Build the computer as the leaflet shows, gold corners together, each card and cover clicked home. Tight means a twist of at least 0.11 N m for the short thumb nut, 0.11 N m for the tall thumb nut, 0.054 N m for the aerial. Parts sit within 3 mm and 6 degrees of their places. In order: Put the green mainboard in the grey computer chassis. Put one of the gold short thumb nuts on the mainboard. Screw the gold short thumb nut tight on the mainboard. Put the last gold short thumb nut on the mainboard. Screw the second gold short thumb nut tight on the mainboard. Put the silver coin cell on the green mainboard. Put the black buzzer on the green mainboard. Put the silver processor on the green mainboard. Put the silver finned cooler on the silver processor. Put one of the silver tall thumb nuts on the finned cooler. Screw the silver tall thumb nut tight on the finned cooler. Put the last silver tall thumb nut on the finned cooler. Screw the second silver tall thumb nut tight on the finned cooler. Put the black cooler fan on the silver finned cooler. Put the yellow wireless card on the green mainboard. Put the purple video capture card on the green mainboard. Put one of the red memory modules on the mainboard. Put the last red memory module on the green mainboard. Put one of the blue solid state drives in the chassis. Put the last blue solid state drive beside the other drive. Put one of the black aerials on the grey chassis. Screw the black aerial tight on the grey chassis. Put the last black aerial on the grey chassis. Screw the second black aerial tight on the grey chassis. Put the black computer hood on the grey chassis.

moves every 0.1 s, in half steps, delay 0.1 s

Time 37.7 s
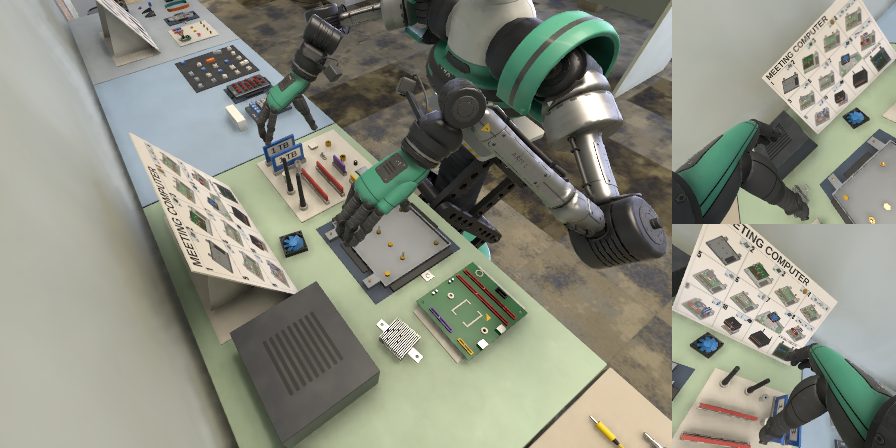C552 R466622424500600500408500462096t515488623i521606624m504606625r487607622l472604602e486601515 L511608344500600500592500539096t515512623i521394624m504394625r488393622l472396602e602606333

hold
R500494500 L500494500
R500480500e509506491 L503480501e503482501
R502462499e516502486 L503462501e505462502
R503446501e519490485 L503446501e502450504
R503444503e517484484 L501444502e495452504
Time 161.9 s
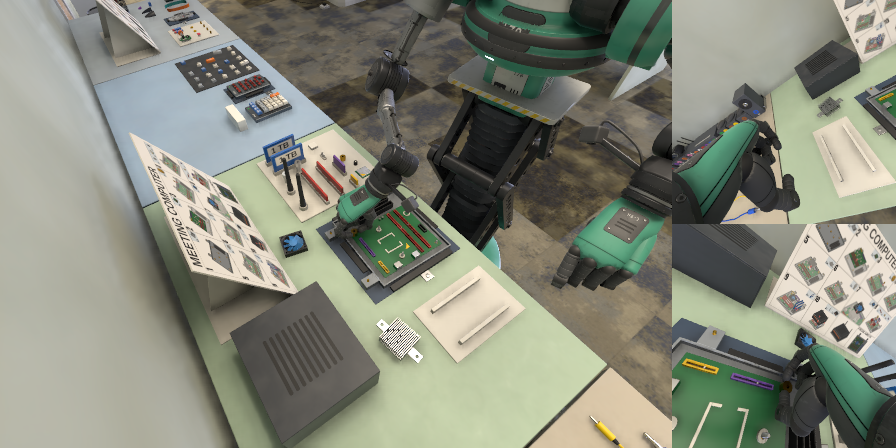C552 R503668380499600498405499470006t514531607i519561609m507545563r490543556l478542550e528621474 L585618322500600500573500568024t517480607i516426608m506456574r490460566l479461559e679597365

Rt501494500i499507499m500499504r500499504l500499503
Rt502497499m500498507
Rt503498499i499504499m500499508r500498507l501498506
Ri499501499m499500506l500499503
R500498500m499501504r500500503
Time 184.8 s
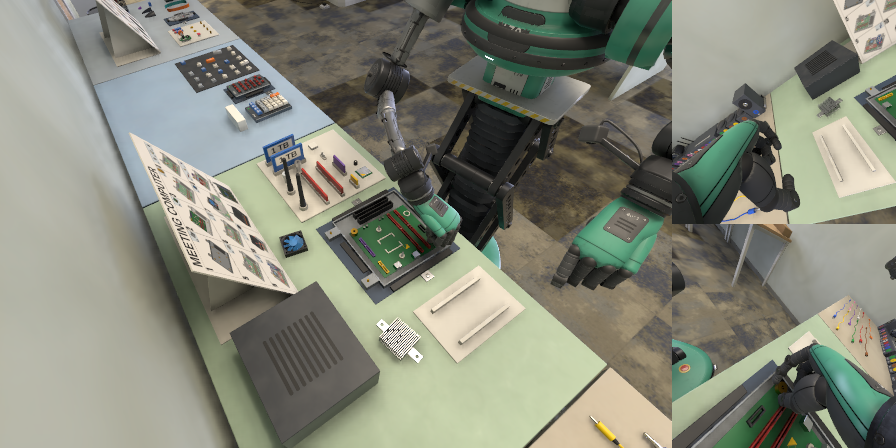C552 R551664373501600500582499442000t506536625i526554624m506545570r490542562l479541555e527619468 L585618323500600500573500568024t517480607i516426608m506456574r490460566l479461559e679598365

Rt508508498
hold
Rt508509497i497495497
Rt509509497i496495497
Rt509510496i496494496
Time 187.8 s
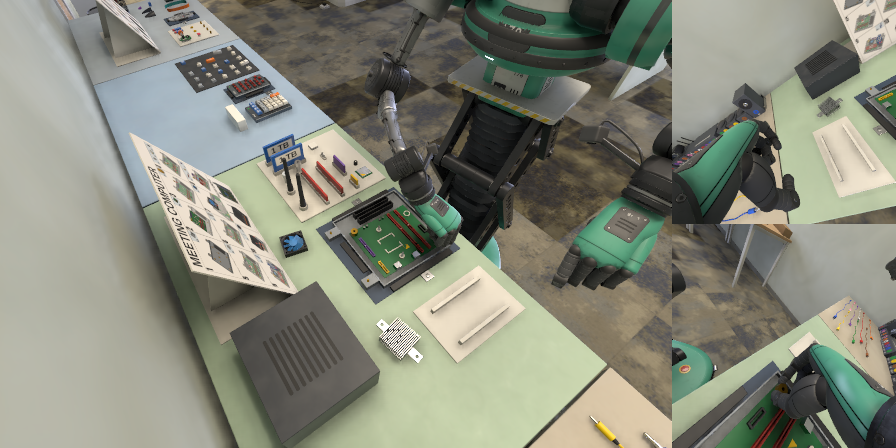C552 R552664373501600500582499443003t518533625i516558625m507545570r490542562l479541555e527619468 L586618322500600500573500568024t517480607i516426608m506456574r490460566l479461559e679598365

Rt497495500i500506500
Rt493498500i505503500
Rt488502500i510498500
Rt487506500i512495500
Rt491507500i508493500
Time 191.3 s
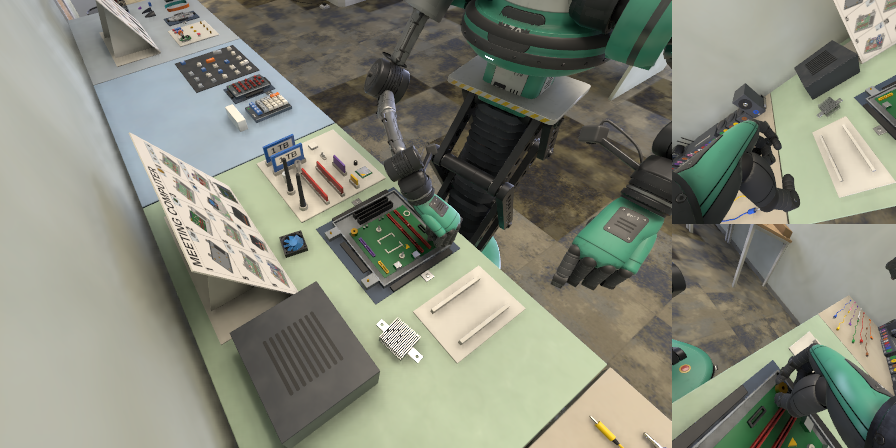C552 R552664374501600500582499443003t512533625i520557625m506545570r490542562l479541555e527619468 L585618323500600500573500568024t517480607i516426608m506456574r490460566l479461559e679598365

hold
Rt501500499i497502500
Rt500497499i498505500
Rt499495500i498506500
Rt497496500i501504500
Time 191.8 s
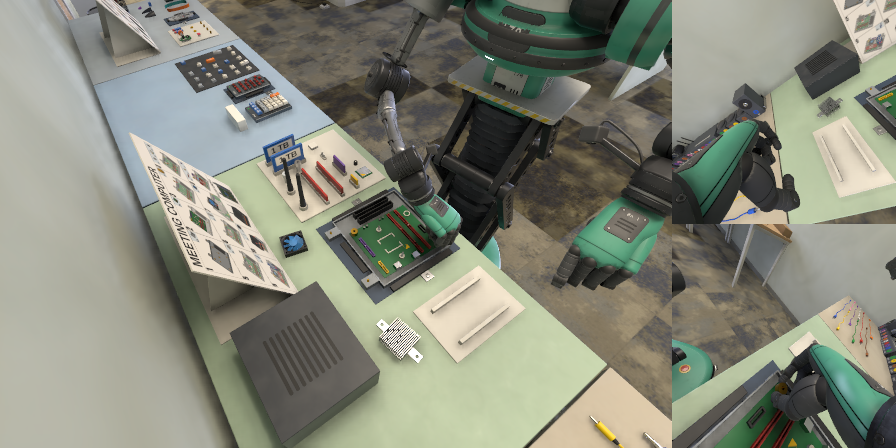C552 R552664373501600500582499443007t517531624i516562625m507545570r490542562l479541555e527619468 L585618322500600500573500568024t517480607i516426608m506456574r490460566l479461559e679598365

R500500500t492499500i506501500
Rt488503500i511497500
Rt487506500i511494500
Rt493507500i507494500
Rt499508499i500492499
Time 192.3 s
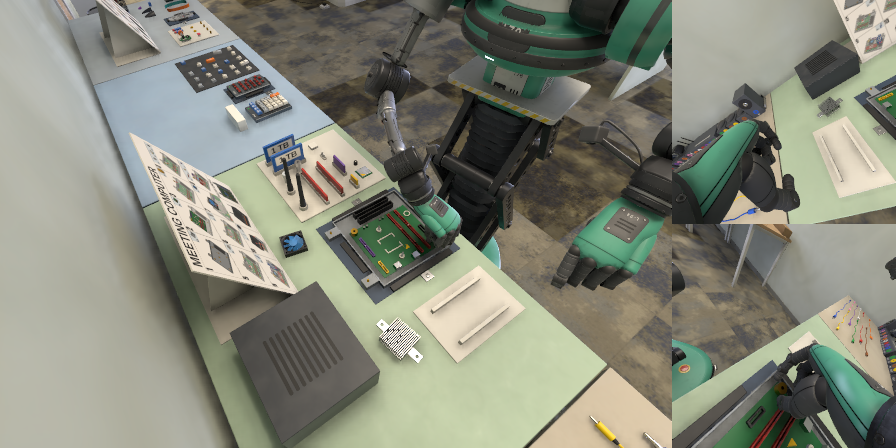C552 R552664373501600500582499443005t505533625i527560625m506545570r490542562l479541555e527619468 L585618322500600500573500568024t517480607i516426608m506456574r490460566l479461559e679598365

Rt504511498i495490497
Rt507512498i494489497
Rt508508499i496494498
hold
Rt508508498i497495497
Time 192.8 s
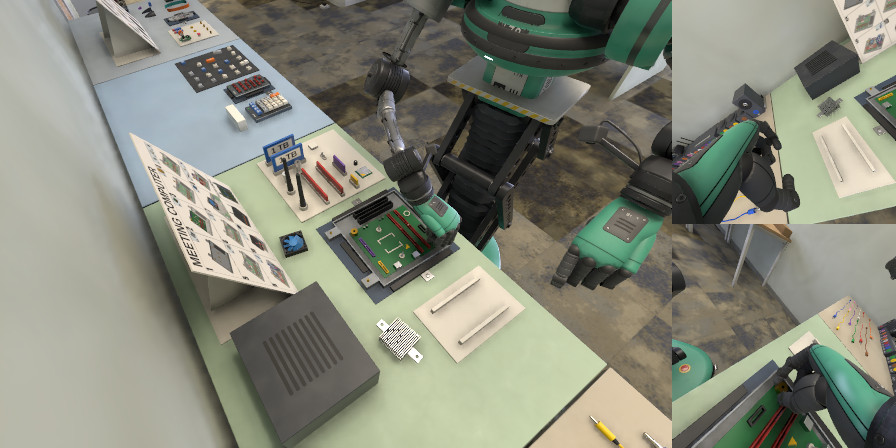C552 R552664373501600500582499443000t507535625i524554625m506545570r490542562l479541555e527619468 L585618323500600500573500568024t517480607i516426608m506456574r490460566l479461559e679598365

Rt508509497i496495497
Rt509510497i496494497
Rt509510496i496493497
Rt508511496i496492497
Rt507512496
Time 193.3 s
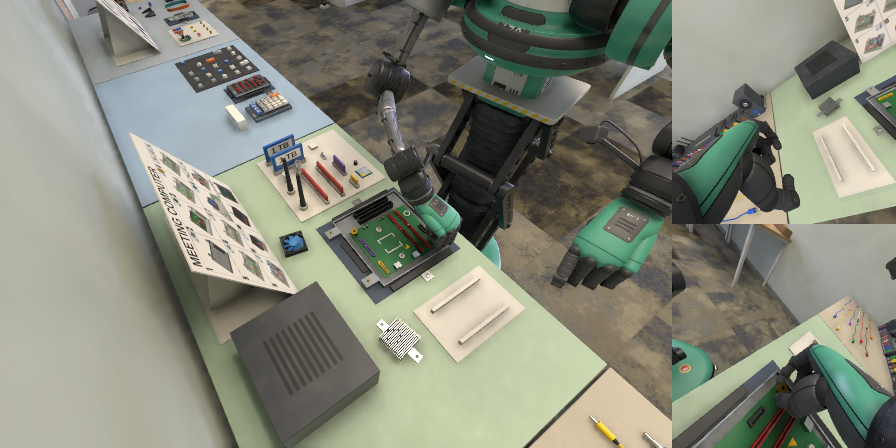C552 R552664373501600500582499443004t512533625i519558625m506545570r490542562l479541555e527619468 L585618323500600500573500568024t517480607i516426608m506456574r490460566l479461559e679598365

Rt506513496
Rt501499499i499503500
Rt500496499i499505500
Rt499496500i500505500
Rt495497500i504503500
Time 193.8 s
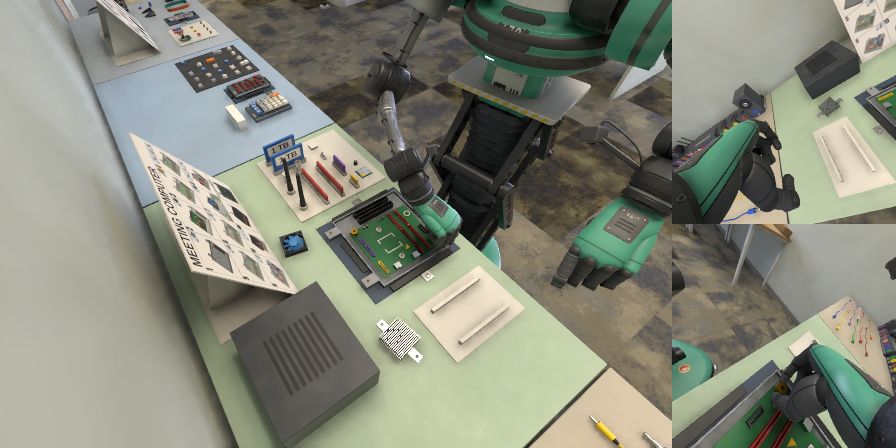C552 R552664373501600499582499443008t517530624i515562625m507545570r490542562l479541555e527619468 L585618322500600500573500568024t517480607i516426608m506456574r490460566l479461559e679598365

Rt489501500i509499500
Rt487505500i512495500
Rt490507500i509493500
Rt497508500i503493499
Rt503510499i497491498
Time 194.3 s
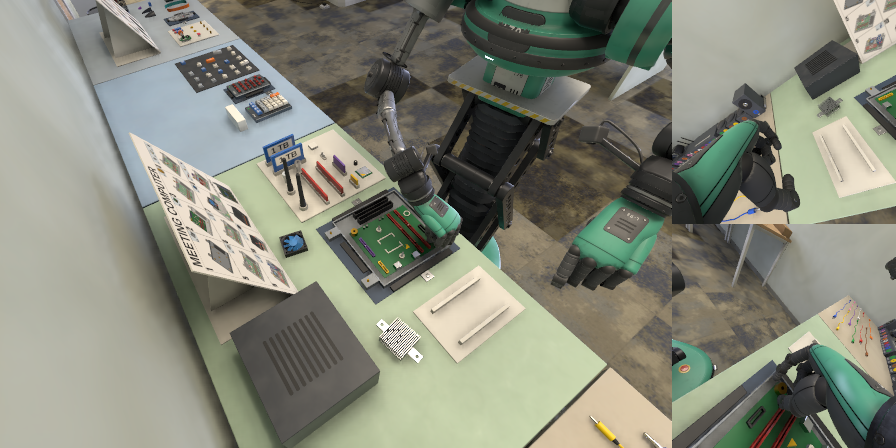C552 R552664373501600500582499443003t505534625i528559625m506545570r490542562l479541555e527619468 L585618322500600500573500568024t517480607i516426608m506456574r490460566l479461559e679598365

Rt506512498i494489497
Rt508508499i495493498
hold
Rt508508498
Rt509509497i497494497
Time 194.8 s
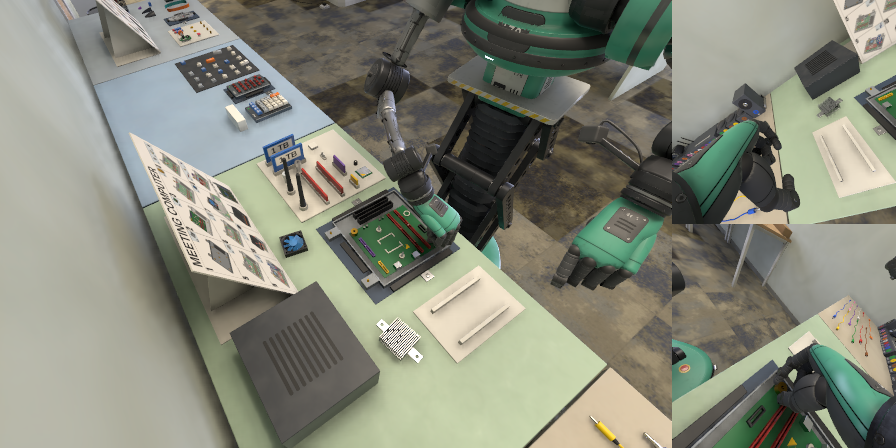C552 R552664373501600499582499443000t507535625i524555625m506545570r490542562l479541555e527619468 L585618323500600500573500568024t517480607i516426608m506456574r490460566l479461559e679598365

Rt510509496i496494496
Ri495493496
Rt509511496i495492496
Ri497491497
Rt506512496
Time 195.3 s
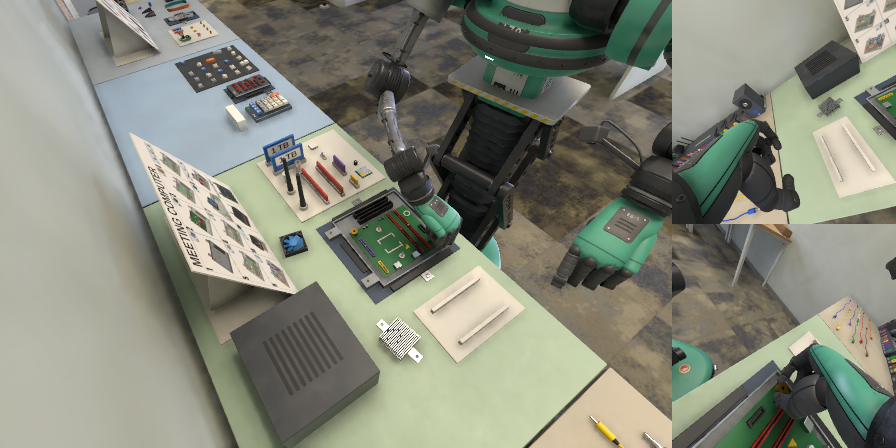C552 R552664373501600500582499443004t515533625i517559625m506545570r490542562l479541555e527619468 L585618322500600500573500568024t517480607i516426608m506456574r490460566l479461559e679598365

Rt501500499i499501500
Rt500496500i499504500
Rt499495500i498505500
Rt496497500i501504500
Rt491500500i507501500
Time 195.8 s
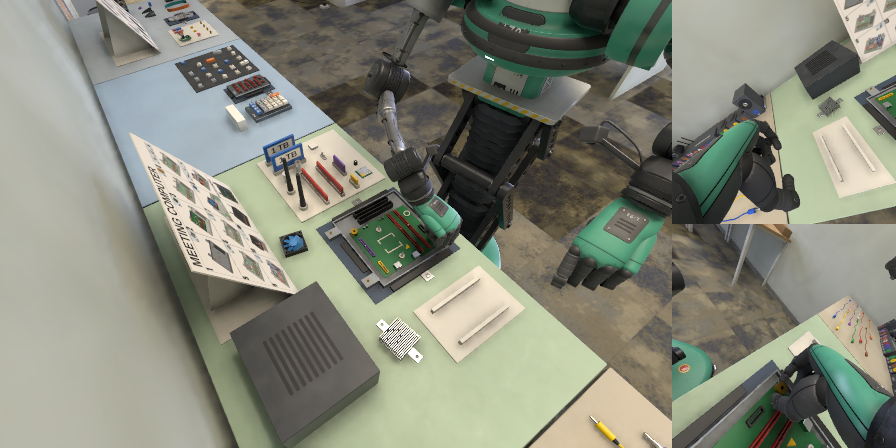C552 R552664373501600499582499443010t516529624i515564625m507545570r490542562l479541555e527619468 L585618322500600500573500568024t517480607i516426608m506456574r490460566l479461559e679598365

Rt487504500i511497500
Rt488506500i511494500
Rt495507500i506493500
Rt500508499i499491498
Rt505511498i495489497
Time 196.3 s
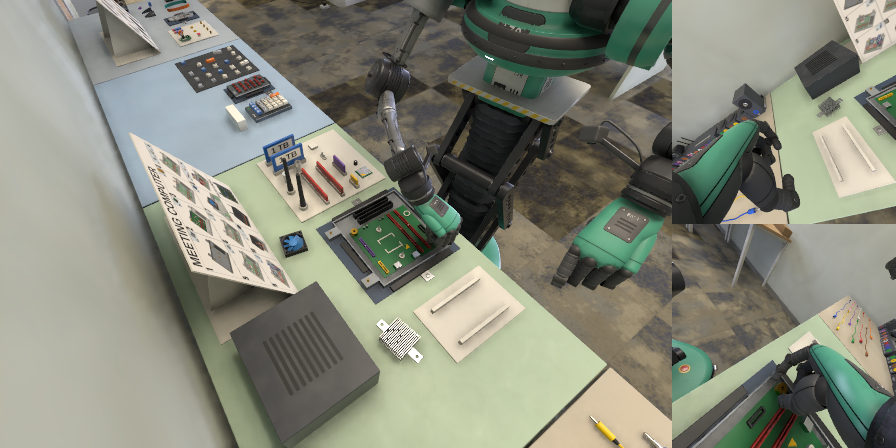C552 R552664373501600500582499443002t505534625i528558625m506545570r490542562l479541555e527619468 L585618323500600500573500568024t517480607i516426608m506456574r490460566l479461559e679598365

Rt507512498i495490497
Rt508508499i497494498
Rt508508498i497495497
Ri496495497
Rt508508497i495494497
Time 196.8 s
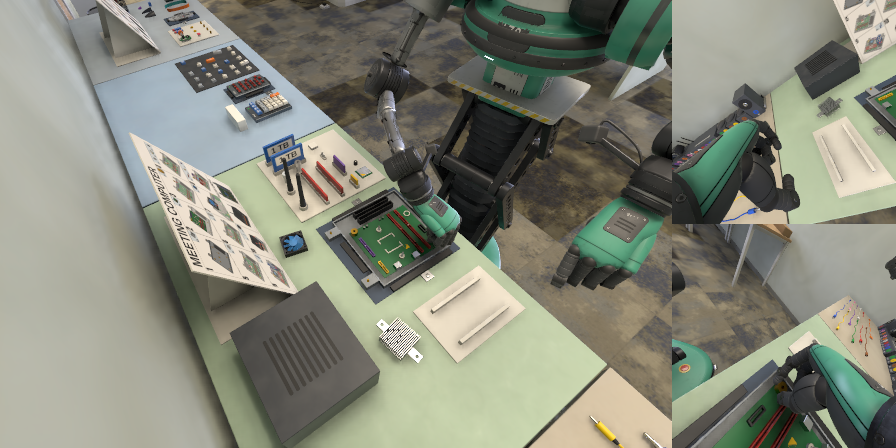C552 R551664373501600500582499443000t508535625i525555624m506545570r490542562l479541555e527619468 L585618323500600500573500568024t517480607i516426608m506456574r490460566l479461559e679598365

Rt509509496i495494497
Rt509510496i496493497
Ri496492497
Rt506512496i498491497
Rt505512496
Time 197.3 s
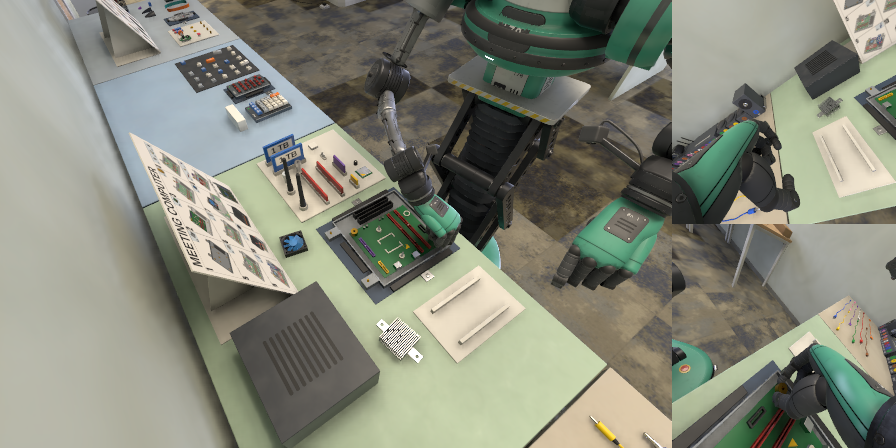C552 R552664373501600500582499443004t515533625i517559625m506545570r490542562l479541555e527619468 L585618322500600500573500568024t517480607i516426608m506456574r490460566l479461559e679598365

Rt500498499i499504500
Rt499495500i499506500
Rt497495500i500506500
Rt493498500i505503500
Rt488502500i510498500
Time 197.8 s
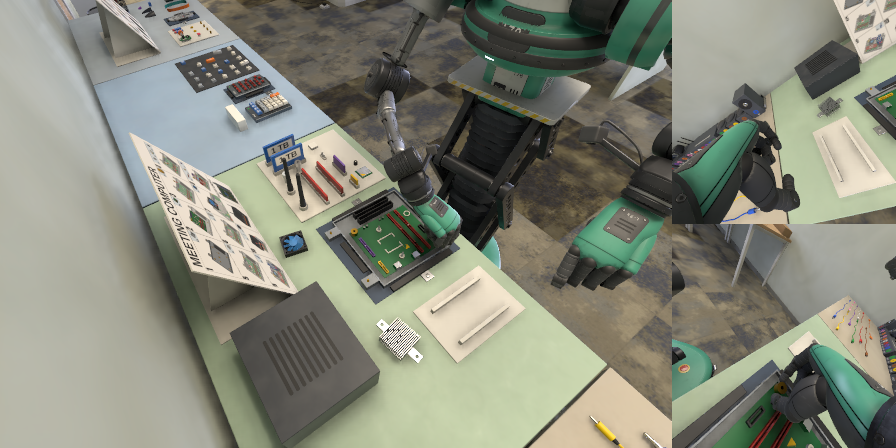C552 R552664373501600499582499443011t516529624i516564625m507545570r490542562l479541555e527619468 L585618322500600500573500568024t517480607i516426608m506456574r490460566l479461559e679598365

Rt487506500i512494500
Rt491507500i508493500
Rt498508500i502492499
Rt504510499i496490498
Rt507512498i494489497
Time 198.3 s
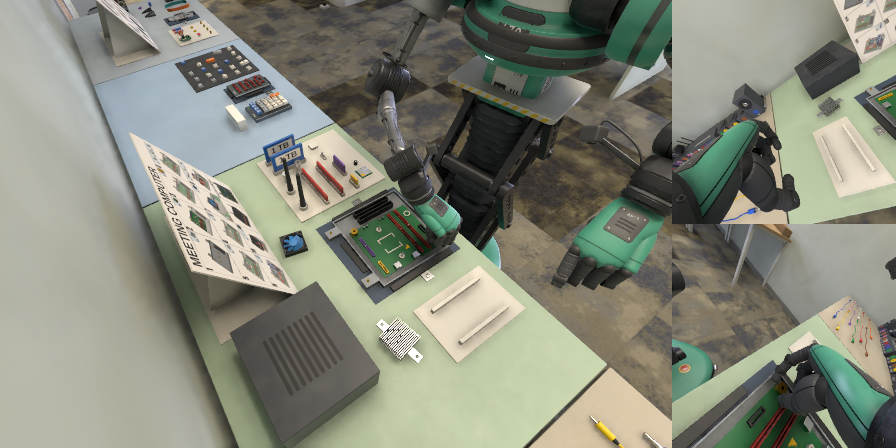C552 R552664373501600500582499443001t505535625i528556624m506545570r490542562l479541555e527619468 L585618323500600500573500568024t517480607i516426608m506456574r490460566l479461559e679598365

Rt508508498i495494498
hold
Rt508508498
Rt508509497i496495497
Rt509509497
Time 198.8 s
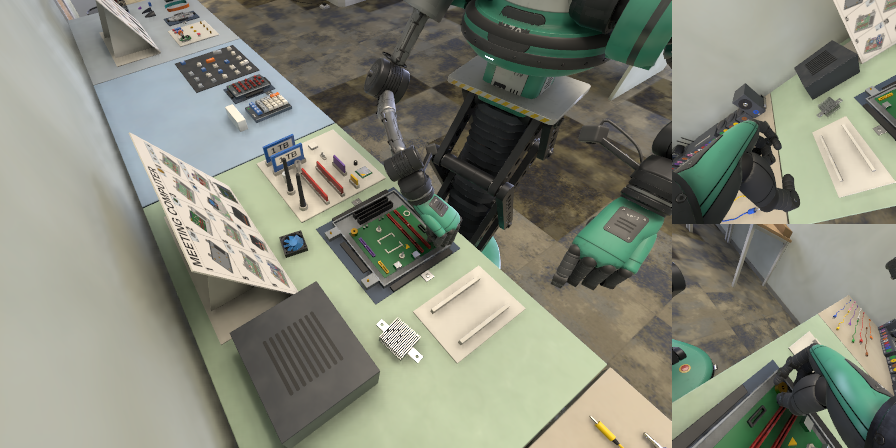C552 R552664373501600500582499443000t508535625i524555625m506545570r490542562l479541555e527619468 L585618323500600500573500568024t517480607i516426608m506456574r490460566l479461559e679598365

Ri496494497
Rt508511496i496493497
Rt507512496i497492497
hold
Rt500499499i498503500
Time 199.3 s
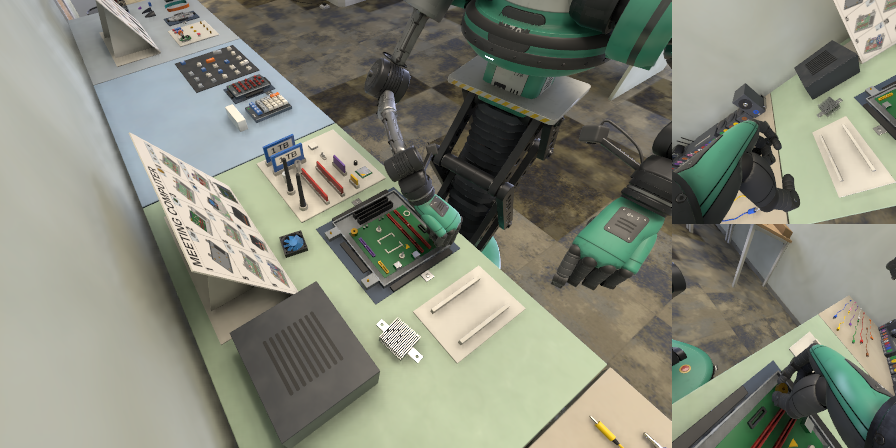C552 R552664374501600500582499443003t517533625i517558625m506545570r490542562l479541555e527619468 L586618323500600500573500568024t517480607i516426608m506456574r490460566l479461559e679598365

Rt499495500i498506500
Ri499506500
Rt495497500i502504500
Rt490500500i508500500
Rt487504500i512496500
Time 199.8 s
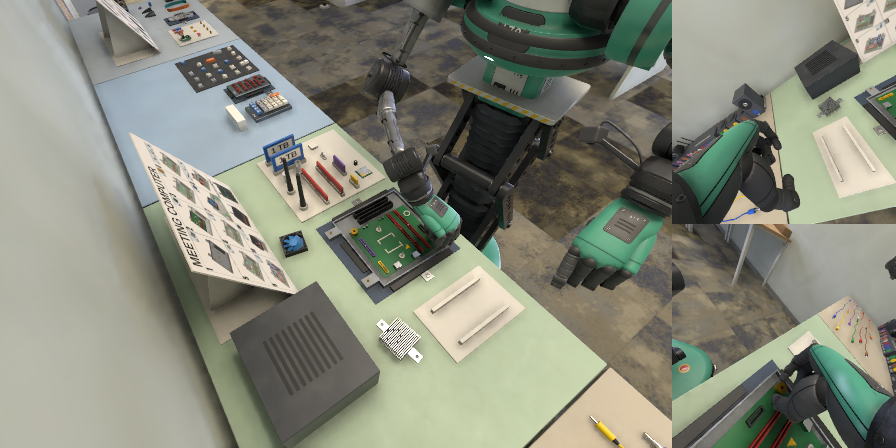C552 R552664373501600499582499443011t514529624i517565625m507545570r490542562l479541555e527619468 L585618322500600500573500568024t517480607i516426608m506456574r490460566l479461559e679598365

Rt489506500i511494500
Rt495508500i504493500
Rt501509499i497491498
Rt506512498i494488497
Rt508509499i495492498
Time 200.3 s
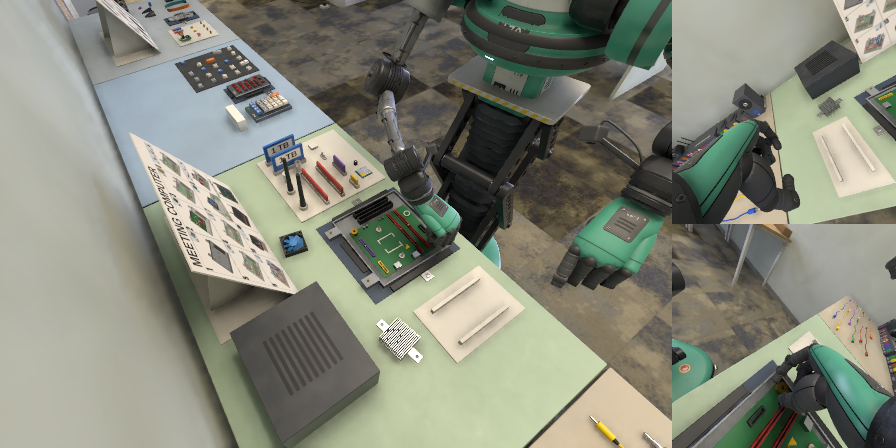C552 R551664373501600500582499442000t505535625i526555624m506545570r490542562l479541555e527619468 L585618323500600500573500568024t517480607i516426608m506456574r490460566l479461559e679598365

Rt508508498
hold
Rt508509497i497494497
Rt508509497i496494497
Rt509510496i495494496
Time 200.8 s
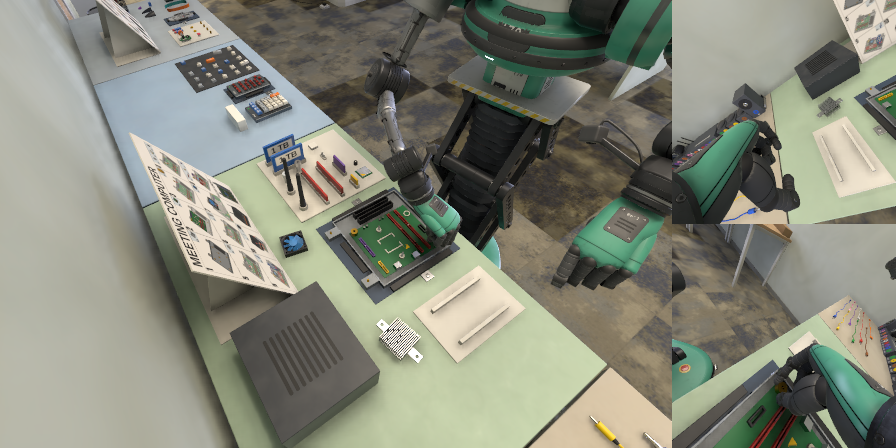C552 R552664373501600500582499443001t508534625i523555625m506545570r490542562l479541555e527619468 L585618323500600500573500568024t517480607i516426608m506456574r490460566l479461559e679598365

Rt509511496
Rt508512496i497492497
R498500496t506512496
Rt501500499i498502500
Rt499497500i498504500
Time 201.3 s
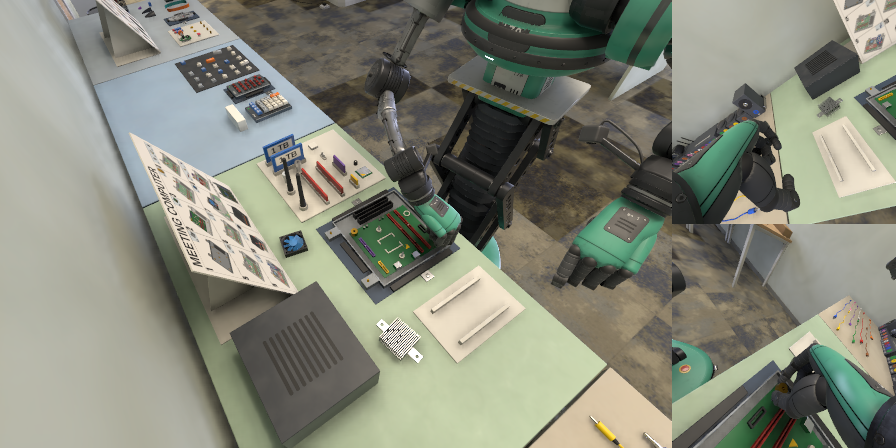C552 R552664373501600500582499443003t517533625i517559625m506545570r490542562l479541555e527619468 L585618323500600500573500568024t517480607i516426608m506456574r490460566l479461559e679598365

Rt499495500i498506500
Rt497496500i500504500
Rt492499500i506502500
Rt488503500i511498500
Rt487507500i512494500
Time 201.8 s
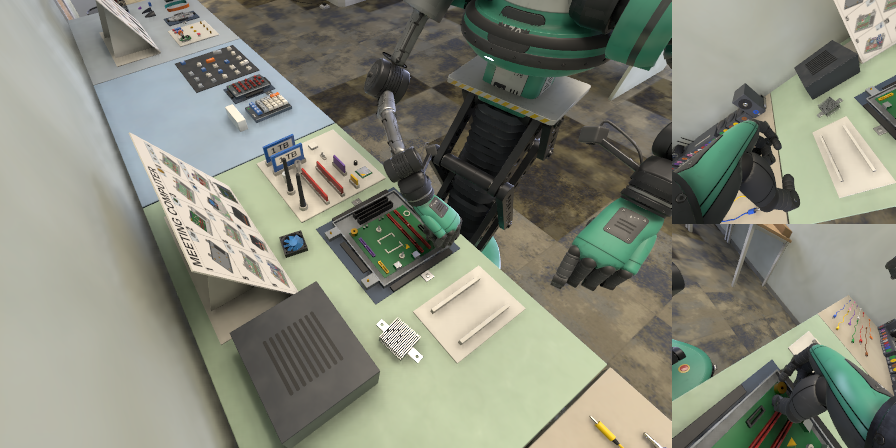C552 R552664373501600499582499443011t511529625i519564625m507545570r490542562l479541555e527619468 L585618322500600500573500568024t517480607i516426608m506456574r490460566l479461559e679598365

Rt493507500i507493500
Rt499508499i500492499
Rt504511498i495490497
Rt507513498i494489497
Rt508508499i496494498
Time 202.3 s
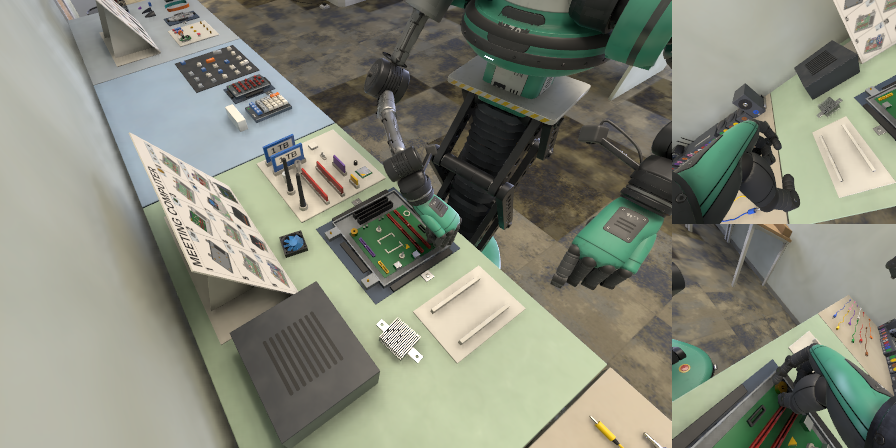C552 R551664373501600500582499442000t506536625i526554624m506545570r490542562l479541555e527619468 L585618323500600500573500568024t517480607i516426608m506456574r490460566l479461559e679598365

Rt508508498
Ri497495497
Rt508509497i496494497
Rt509510497i496494497
Rt509510496i496493497
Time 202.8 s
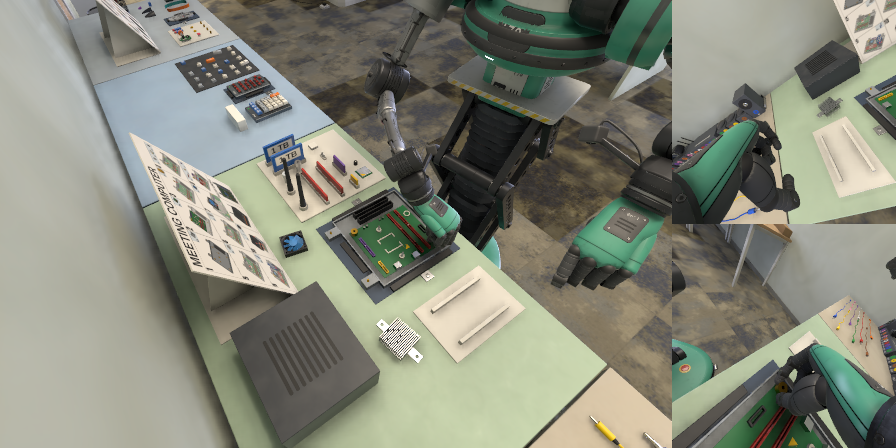C552 R552664373501600500582499443002t509534625i522556625m506545570r490542562l479541555e527619468 L585618323500600500573500568024t517480607i516426608m506456574r490460566l479461559e679598365

Rt508512496i496492497
Rt507512496
Rt506513496
Rt501499499i499503500
Rt499496499i499506500
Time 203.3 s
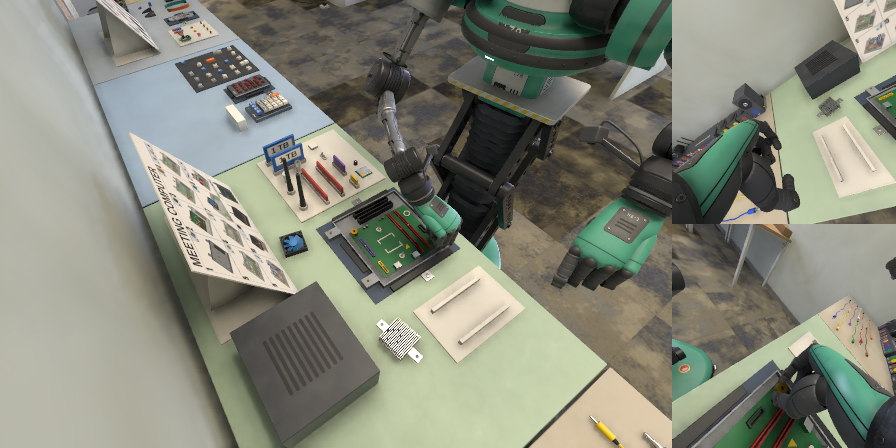C552 R552664373501600499582499443004t517533625i516559625m507545570r490542562l479541555e527619468 L585618322500600500573500568024t517480607i516426608m506456574r490460566l479461559e679598365

hold
Rt495498500i504503500
Rt489501500i509499500
Rt486505500i512495500
Rt490507500i509493500
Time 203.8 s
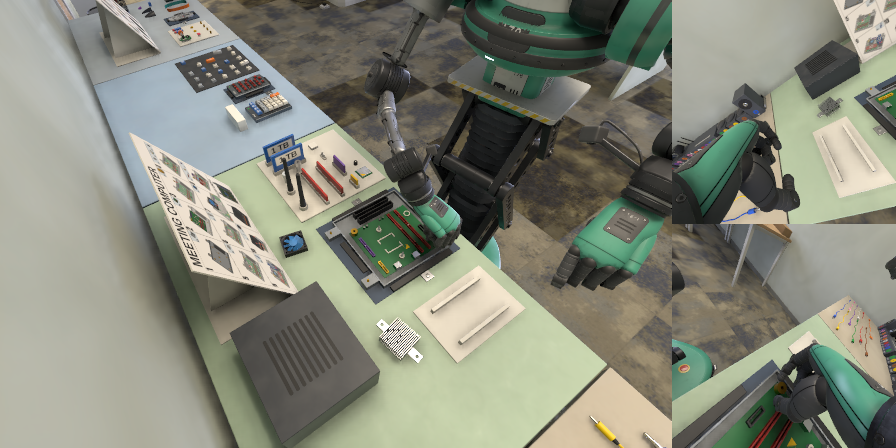C552 R552664373501600499582499443010t509529624i522564625m506545570r490542562l479541555e527619468 L585618322500600500573500568024t517480607i516426608m506456574r490460566l479461559e679598365

Rt496508500i503493499
Rt502509499i497491498
Rt506512498i494489497
Rt509508499i496493498
hold
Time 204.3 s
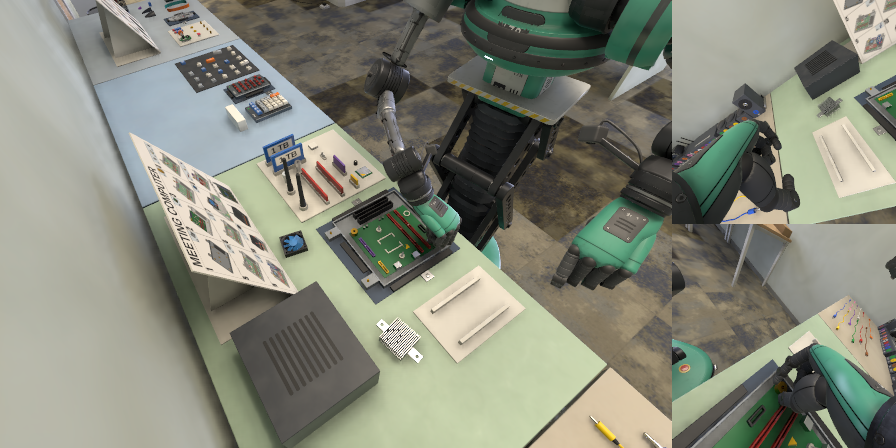C552 R552664373501600500582499443000t506536625i525555625m506545570r490542562l479541555e527619468 L585618323500600500573500568024t517480607i516426608m506456574r490460566l479461559e679598365

Rt509508498i497494497
Ri496494497
Rt509509497i495494497
Rt509510496i495493496
Rt509511496i496492496
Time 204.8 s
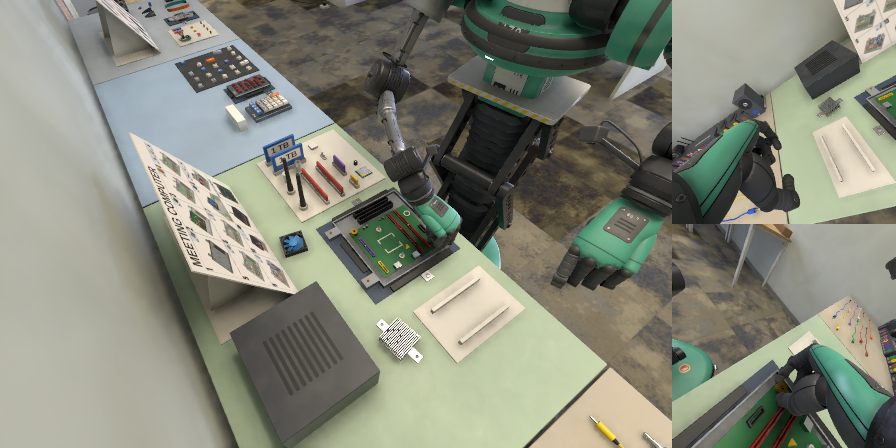C552 R552664373501600500582499443002t510534625i521558625m506545570r490542562l479541555e527619468 L585618322500600500573500568024t517480607i516426608m506456574r490460566l479461559e679598365

Rt508512496
Rt507512496i499490497
Rt501500499i498502500
Rt500497499i498504500
Rt499496500i499505500
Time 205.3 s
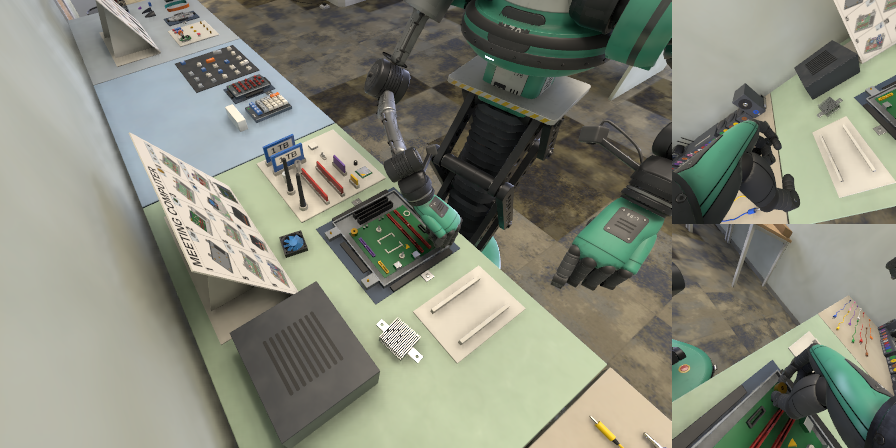C552 R552664373501600499582499443006t517532625i516561625m507545570r490542562l479541555e527619468 L585618322500600500573500568024t517480607i516426608m506456574r490460566l479461559e679598365

Rt497497500i502504500
Rt491499500i507501500
Rt487503500i511497500
Rt487506500i511494500
Rt494508500i506493500
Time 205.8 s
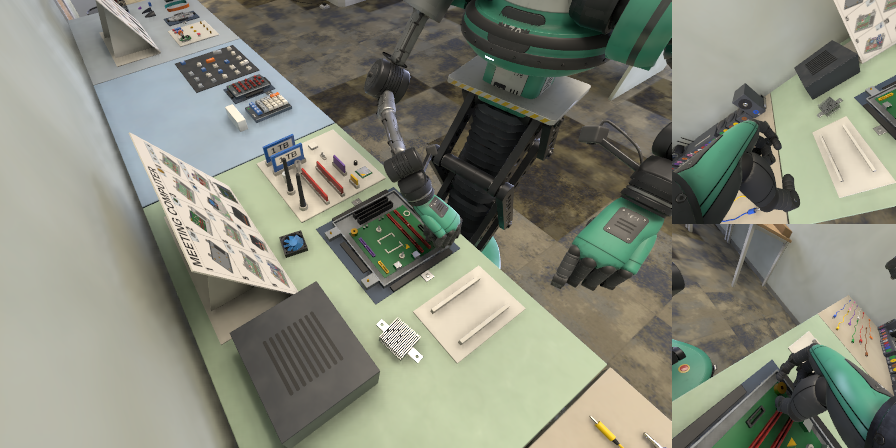C552 R552664373501600500582499443008t507531625i525563625m506545570r490542562l479541555e527619468 L585618322500600500573500568024t517480607i516426608m506456574r490460566l479461559e679598365

Rt500509499i499491499
Rt505511498i494489497
Rt507512498i494489497
Rt508508499i497494498
Rt508508498i497495497
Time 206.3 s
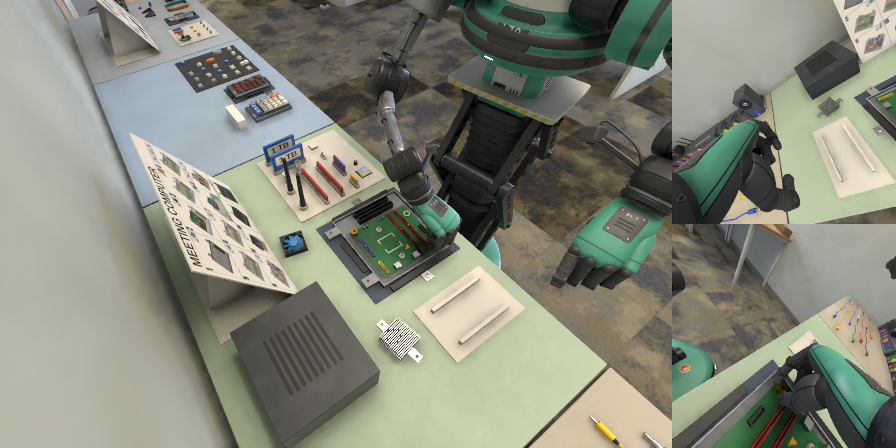C552 R552664373501600500582499443000t506536625i525554625m506545570r490542562l479541555e527619468 L585618323500600500573500568024t517480607i516426608m506456574r490460566l479461559e679598365

Rt508508497
Rt509509497i496494497
Rt509509497i496494497
Ri495493497
Rt508511496i496492497
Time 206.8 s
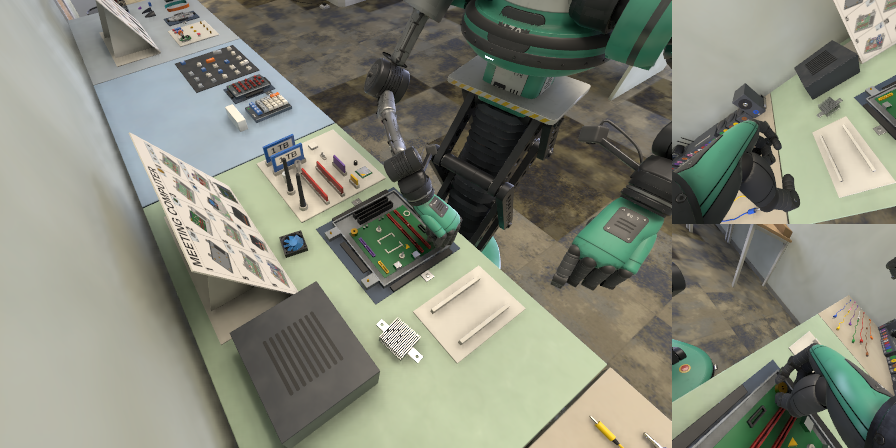C552 R552664373501600500582499443003t511533625i521557625m506545570r490542562l479541555e527619468 L585618322500600500573500568024t517480607i516426608m506456574r490460566l479461559e679598365

Rt507512496
hold
Rt501498499i499503500
Rt500496499i499506500
Rt498496500
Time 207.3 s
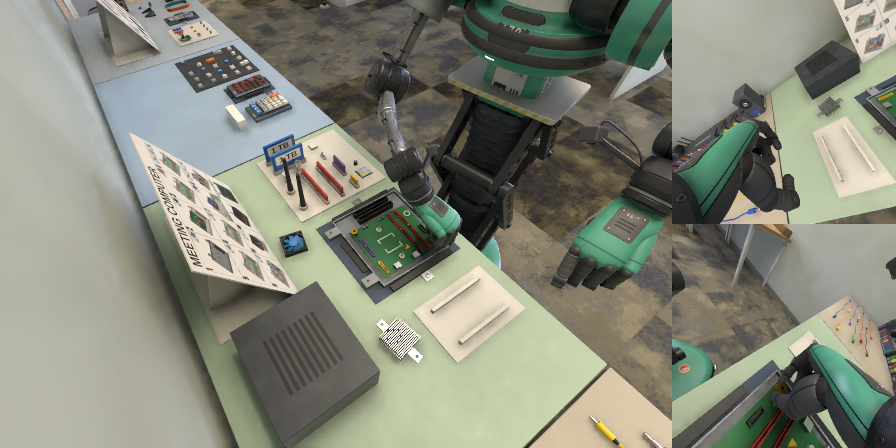C552 R552664373501600500582499443006t517531625i516560625m506545570r490542562l479541555e527619468 L585618322500600500573500568024t517480607i516426608m506456574r490460566l479461559e679598365

Rt493498500i504503500
Rt488502500i509498500
Rt487506500i512495500
Rt491507500i508493500
Rt498508500i502492499
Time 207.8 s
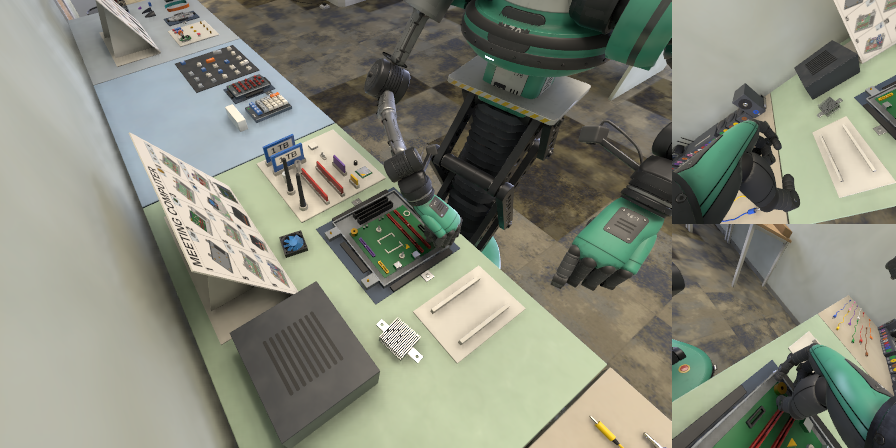C552 R552664373501600500582499443006t506532625i527561625m506545570r490542562l479541555e527619468 L585618322500600500573500568024t517480607i516426608m506456574r490460566l479461559e679598365

Rt503510498i496490497
Rt506513498i494489497
Rt508509498i496494498
R502500499
Rt508508497i497495497
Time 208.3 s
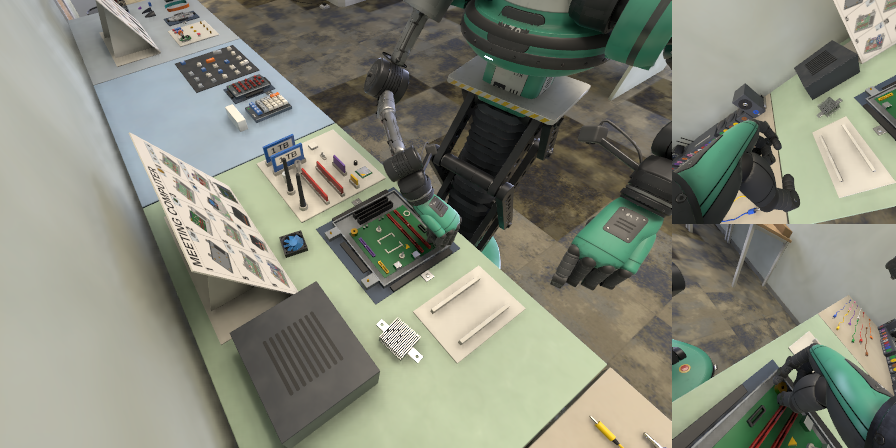C552 R552664373501600500582499443000t507535625i524554625m506545570r490542562l479541555e527619468 L585618323500600500573500568024t517480607i516426608m506456574r490460566l479461559e679598365

Rt508509497i496495497
Rt509510497i496494497
Ri496494497
Rt508511496i496493497
Rt508512496
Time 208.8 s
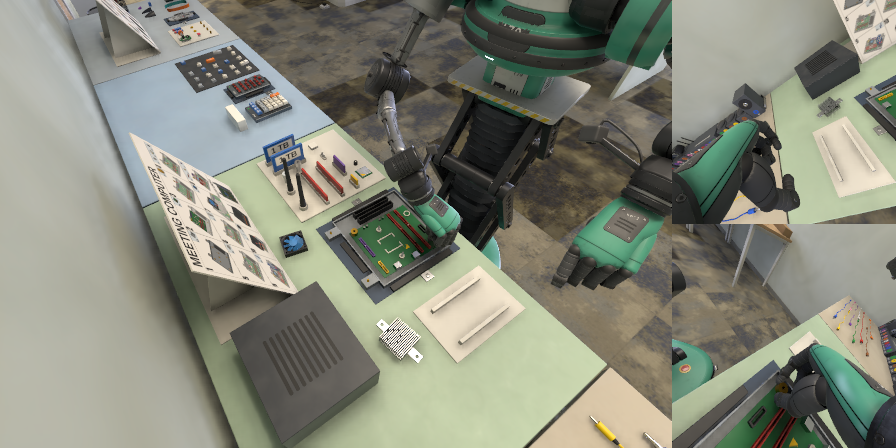C552 R552665374501600500582499443003t512533625i520557624m506545570r490542562l479541555e527619468 L585618323500600500573500568024t517480607i516426608m506456574r490460566l479461559e679598365

hold
Rt500499500i498503501
Rt499495500i498506501
Ri498506500
Rt495497499i503504499
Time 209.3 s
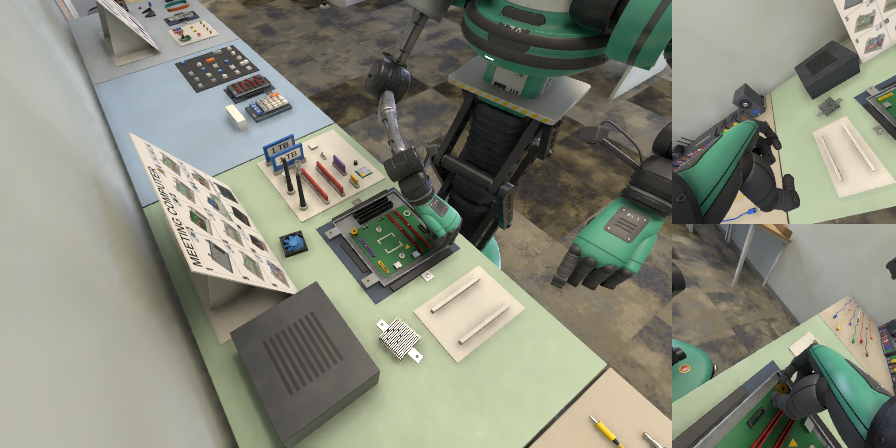C552 R552664373501600499582499443008t517531625i515562625m507545570r490542562l479541555e527619468 L585618322500600500573500568024t517480607i516426608m506456574r490460566l479461559e679598365

Rt490500500i508500500
Rt487504500i512496500
Rt488506500i510494500
Rt495508499i504493499
Rt501509499i498491499
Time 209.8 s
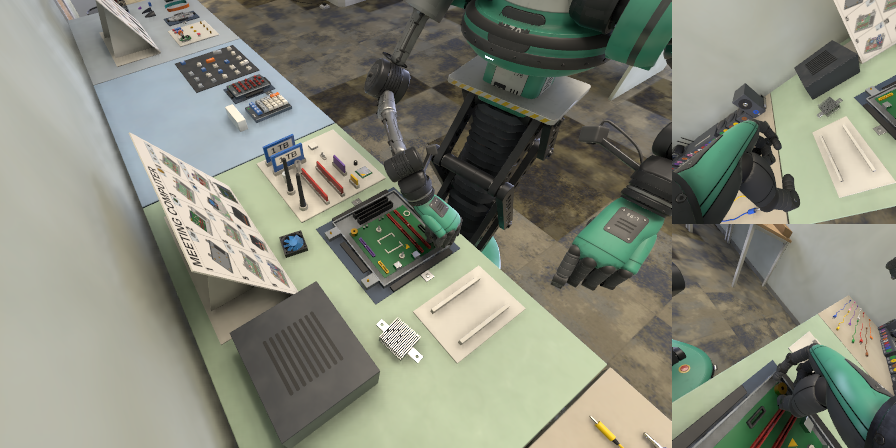C552 R552664373501600500582499443004t505533625i528560625m506545570r490542562l479541555e527619468 L585618322500600500573500568024t517480607i516426608m506456574r490460566l479461559e679598365

Rt506512498i495489497
Rt508509499i495492498
Rt508508499
Rt507508498i496495498
Rt508509497
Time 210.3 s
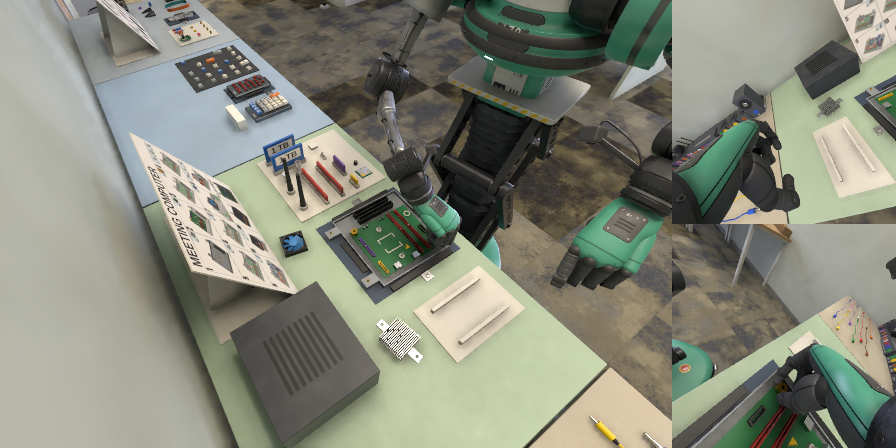C552 R552664373501600500582499443000t507535625i524554625m506545570r490542562l479541555e527619468 L585618323500600500573500568024t517480607i516426608m506456574r490460566l479461559e679598365

Rt508509497i496495497
Rt509510496i496494496
Rt509511496i496493496
Ri497492497
Rt506512496
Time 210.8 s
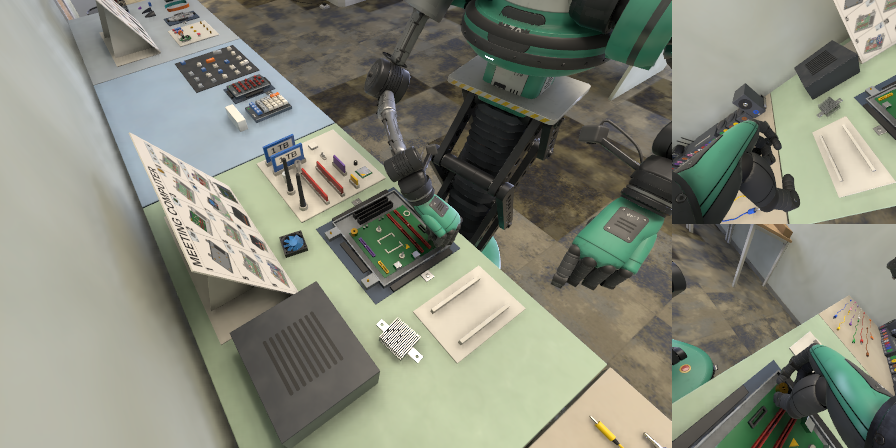C552 R552665374501600500582499443003t514533625i519558624m506545570r490542562l479541555e527619468 L585618323500600500573500568024t517480607i516426608m506456574r490460566l479461559e679598365

Rt501500500i498502501
Rt500497500i498504500
Rt499495500i498506500
Rt497496500i500504500
Rt492498500i506502500
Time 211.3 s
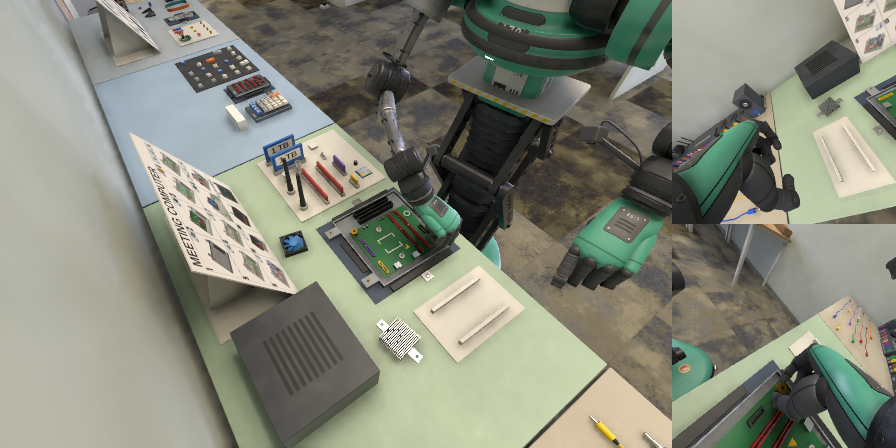C552 R552665373501600499582499443009t517530625i515563625m507545570r490542562l479541555e527619468 L585618322500600500573500568024t517480607i516426608m506456574r490460566l479461559e679598365

Rt488503500i511497500
Rt487506500i512494500
Rt493507499i507493499
Rt499508499i500492499
Rt504511498i495490497
